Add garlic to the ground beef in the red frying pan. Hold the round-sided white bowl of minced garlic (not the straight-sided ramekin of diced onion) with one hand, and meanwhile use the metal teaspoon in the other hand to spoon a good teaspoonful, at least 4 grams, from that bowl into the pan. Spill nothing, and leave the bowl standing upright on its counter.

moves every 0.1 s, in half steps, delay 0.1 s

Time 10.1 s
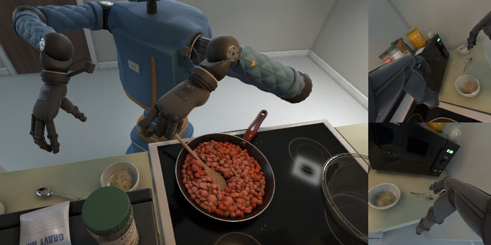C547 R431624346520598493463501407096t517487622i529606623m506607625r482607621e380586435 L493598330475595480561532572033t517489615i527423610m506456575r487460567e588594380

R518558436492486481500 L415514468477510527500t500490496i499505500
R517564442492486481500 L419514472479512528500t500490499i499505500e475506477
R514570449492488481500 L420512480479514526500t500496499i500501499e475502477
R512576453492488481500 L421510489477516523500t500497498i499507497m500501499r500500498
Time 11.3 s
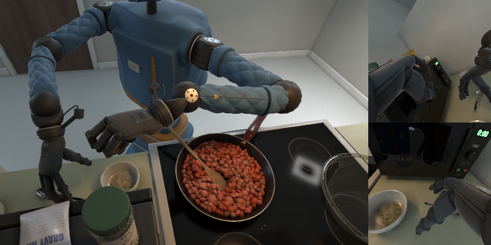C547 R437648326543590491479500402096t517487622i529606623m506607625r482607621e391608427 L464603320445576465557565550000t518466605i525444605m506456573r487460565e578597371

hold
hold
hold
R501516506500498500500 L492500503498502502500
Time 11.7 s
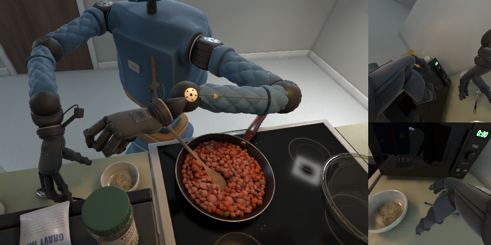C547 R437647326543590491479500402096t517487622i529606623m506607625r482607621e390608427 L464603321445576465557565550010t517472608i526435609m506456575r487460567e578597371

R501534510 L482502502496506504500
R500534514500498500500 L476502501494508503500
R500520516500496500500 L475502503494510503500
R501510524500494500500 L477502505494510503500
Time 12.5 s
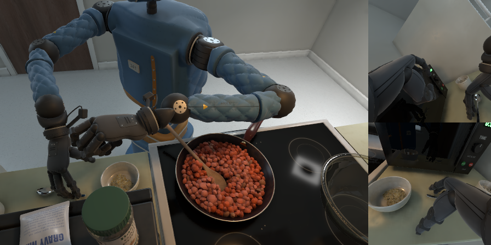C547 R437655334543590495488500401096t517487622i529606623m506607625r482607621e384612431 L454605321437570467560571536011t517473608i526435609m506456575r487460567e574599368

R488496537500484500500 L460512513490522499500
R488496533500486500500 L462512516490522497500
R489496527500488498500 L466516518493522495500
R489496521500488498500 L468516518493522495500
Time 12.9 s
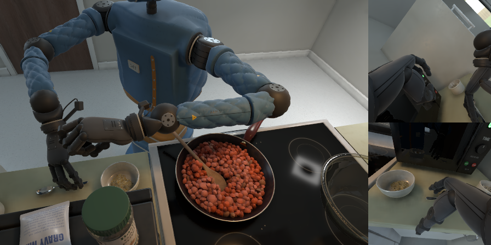C547 R434655341544590499499500400096t517487622i529606623m506607625r482607621e378613435 L445609324433569474566572521011t517473608i526435609m506456575r487460567e568596365

R492494517500492500500 L472516517493520495500e451402502
R492492513500494500500 L478514512493518493500e447410506
R495488509 L478518512493518489500e441432503
R497476508500498500500 L474528515494522485500e432446500
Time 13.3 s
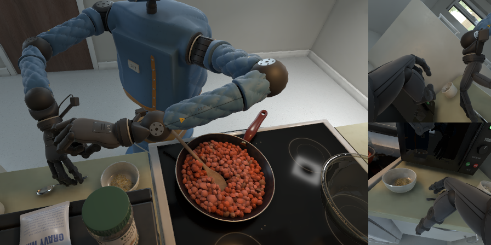C547 R433654344544590502505500400096t517487622i529606623m506607625r482607621e375614437 L440613327432571480571570506011t517473608i526435609m506456575r487460567e559578365

R501460508500500498500 L472534519492528481500e424456497
R501454524499508492500 L472536519493528477500e422470495
R501454544498514486500 L476538517493526477500e426478497
R501456563496518479500 L478538516493526475500e428490496
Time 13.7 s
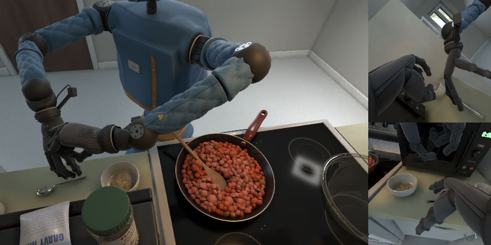C547 R433646347548588500501499400096t517487622i529606623m506607625r482607621e372611439 L434621330440579489580558487011t517473608i526435609m506456575r487460567e545568365

R501456573497522477500 L480536512493526475500e432500494
R507462573497524475500 L483538510493524473500e432506494
R514468568497524473500 L485538508493522473500e436512494
R523476563497524473500 L487538509493522471500e436514496
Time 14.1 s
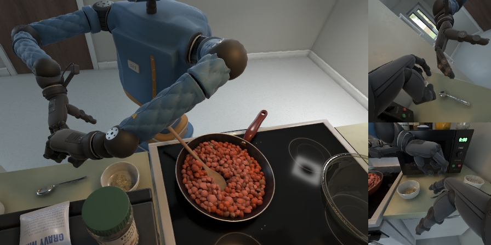C547 R434637361561578488484497401096t517487622i529606623m506607625r482607621e360610451 L431630332456589494586540468011t517473608i526435609m506456575r487460567e531567365

R531482560497522475500 L489536507496520469500e432516498
R535486559497522475500 L491534507496518469500e430518500
R534488552497522475500 L493536507498518470500e432526500
R520490533498514484500 L495534509500518470500e435532502
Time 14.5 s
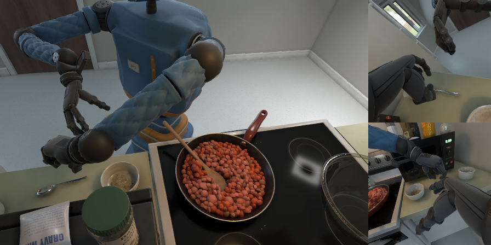C547 R441633374571565473466499406096t517487622i529606623m506607625r482607621e356616458 L429639333477597497586519454011t517473608i526435609m506456575r487460567e518570365

R507496511 L497532510502518470500e437540503
L499528510503514474500e445536504
L499518512502510480500e464534502
R504498504 L503510510e478524497
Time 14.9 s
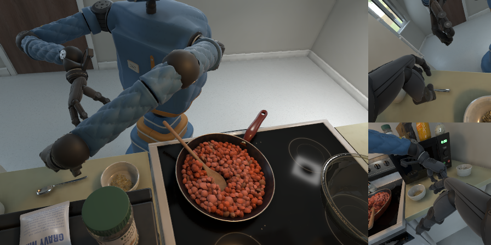C547 R443632376573561470462500407096t517487622i529606623m506607625r482607621e356620459 L429646335497600500582502443011t517473608i526435609m506456575r487460567e505576365

Le490514497
L502494502500500500500
L502498502
hold
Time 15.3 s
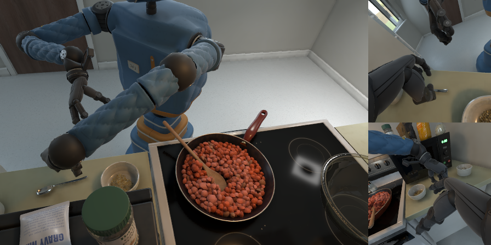C547 R443632376573561470462500407096t517487622i529606623m506607625r482607621e356620459 L429648336500600500582500442011t517473608i526435609m506456575r487460567e503578365

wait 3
L504496502
R504498500 L506496503
hold
hold
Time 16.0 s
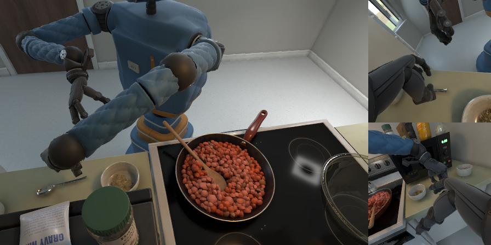C547 R443632376573561470462500407096t517487622i529606623m506607625r482607621e356620459 L429648336500600500582500442011t517473608i526435609m506456575r487460567e503578365

hold
L504508500500514500500
L508518497500528500500e479556491
L509524493500530500500e477568491
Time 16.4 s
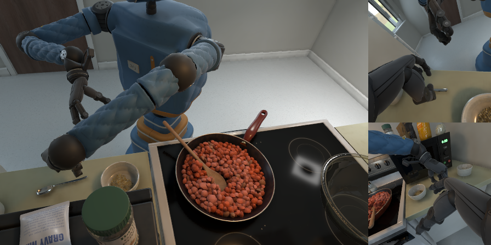C547 R443632376573561470462500407096t517487622i529606623m506607625r482607621e356620459 L430648335500600500579500439011t517473608i526435609m506456575r487460567e502580365

L511526493500526500500e476564497
L506530499500518500500e478554499
L504528500498508500500e486542498
L504528504498504500500e492534497
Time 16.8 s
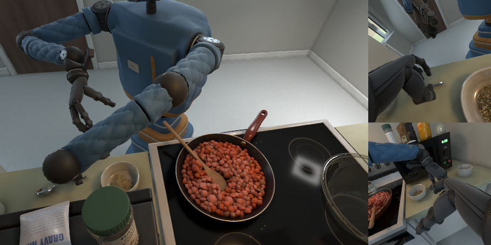C547 R443632376573561470462500407096t517487622i529606623m506607625r482607621e356620459 L431655334500600500566500425011t517473608i526435609m506456575r487460567e499591363

L504520502e494528499
L504514504e492520499
hold
hold
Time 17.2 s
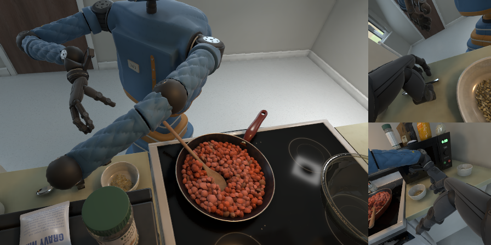C547 R443632376573562470462500407096t517487622i529606623m506607625r482607621e356620459 L431660334500600500565500424011t517473608i526435609m506456575r487460567e499596362

hold
hold
hold
L502500502
L502502502
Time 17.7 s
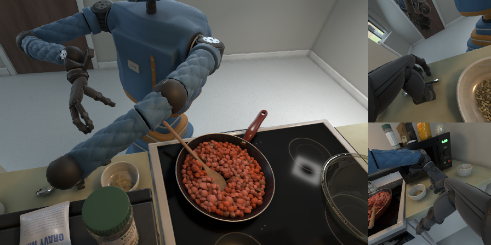C547 R443632376573561470462500407096t517487622i529606623m506607625r482607621e356620459 L431660334500600499565500424011t517473608i526435609m506456575r487460567e499596362

L502504504
L502506504502500500500
L502508504e496528502
L504506504
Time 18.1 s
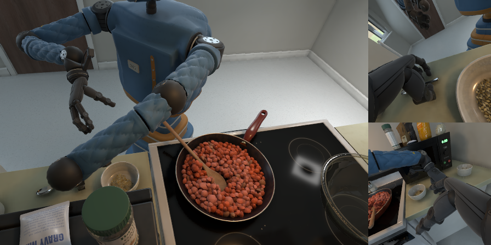C547 R443632376573561470462500407096t517487622i529606623m506607625r482607621e356620459 L431661333500600500565500424011t517473608i526435609m506456575r487460567e498597362

R502496502 L506506503
L504508504
L502498504
hold
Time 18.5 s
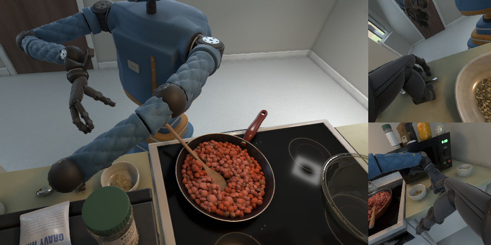C547 R443632376573561470462500407096t517487622i529606623m506607625r482607621e356620459 L431662333500600500565501424010t517472607i526435609m506456575r487460567e499599362

hold
L504498504
hold
hold
Lt501499500i500502500
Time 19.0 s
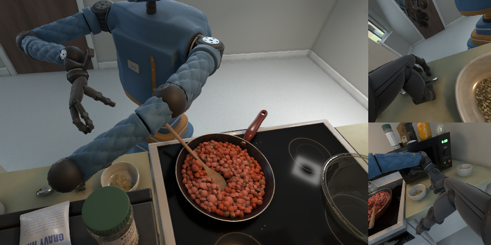C547 R443632376573561470462500407096t517487622i529606623m506607625r482607621e356620459 L431662334500600500565500424011t517472607i526435609m506456575r487460567e499599362

Lt500495500i499505500
hold
L504500502i500505500
Li499505500
L502500504i499505500
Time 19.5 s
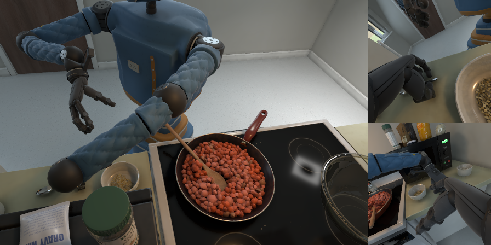C547 R443632376573561470462500407096t517487622i529606623m506607625r482607621e356620459 L431662334500600500565500424003t517468607i525440609m506456575r487460567e499599362

L502502504t500498500i499505500
Lt500497500i499505500
Lt500497501i500504501
Lt500501500i500500501
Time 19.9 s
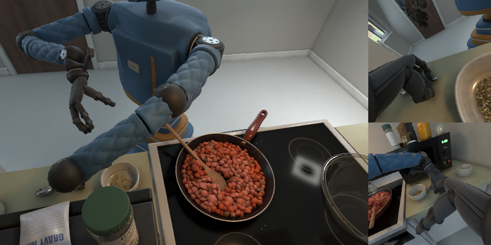C547 R443632376573561470462500407096t517487622i529606623m506607625r482607621e356620459 L431662334500600500565500424000t517466607i525446608m506456575r487460567e499599362

Lt501498499i500502498m500500499r500500499
L504502502t501497498m500500497r500500497
Lt501496499i500504498
Lm500500497r500500497
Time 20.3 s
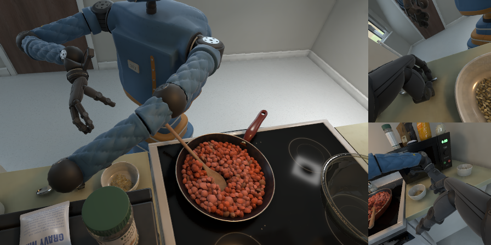C547 R443632376573561470462500407096t517487622i529606623m506607625r482607621e356620459 L431662334500600501565500424000t517465607i525447608m506456573r487460565e499599362

R502498502 Lm500500497
Lr500499498
hold
hold
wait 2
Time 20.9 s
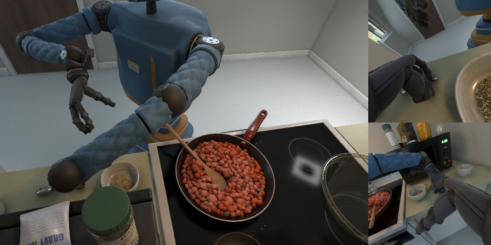C547 R443632376573561470462500407096t517487622i529606623m506607625r482607621e356620459 L431662334500600501565501424000t517465607i524447609m506456569r487459562e499599362

Rt504491497i501510496m500513497r499514495
Rt505484493i501508496m500517495r498517493
Rt504483492i501508496m500515495r498516492
Rt502489494i501507496m500510496r498515490
Rm500507498r498515489
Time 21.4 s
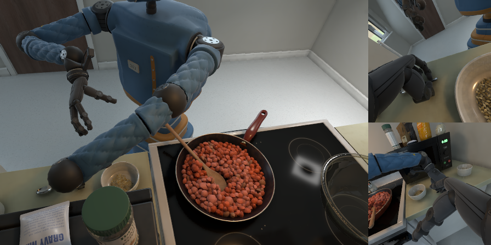C547 R443632376573561470462500407096t521474616i530611621m506623620r480623615e356620459 L431662334500600501565501424000t517465607i524447609m506456569r487459562e499599362

Ri501507496m500506498r498514488
Ri501507496m500504499r499511489
Ri501507496
Ri501507496
